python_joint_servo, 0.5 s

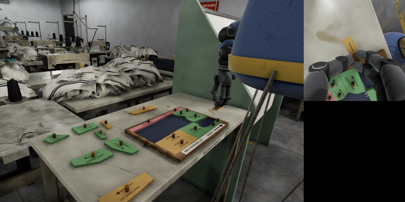R joints 80 84 -118 131 -60 -25 -17, 381 -488 93, 0 0 -100, -84 55 0, 1, tips 0 -13 176, 15 13 179, -15 8 177. Torso joints 901. Base. Camera 47 505 427, 59 -73 -33, -76 -64 5
arm.servo_j([1.402, 1.470, -2.060, 2.281, -1.051, -0.430, -0.291])
arm.gripper.move(0.001)
arm.move_thumb(0.000, -0.013, 0.176)
arm.move_index(0.015, 0.013, 0.179)
arm.move_middle(-0.015, 0.008, 0.177)
torso.move(0.901)
base.move(0.000, 0.000, 0.000)

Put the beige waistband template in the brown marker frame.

arm.servo_j([1.387, 1.351, -2.038, 2.300, -1.084, -0.450, -0.528])
arm.gripper.move(0.000)
arm.move_thumb(0.000, -0.010, 0.174)
arm.move_index(0.015, 0.007, 0.176)
arm.move_middle(-0.015, 0.007, 0.177)
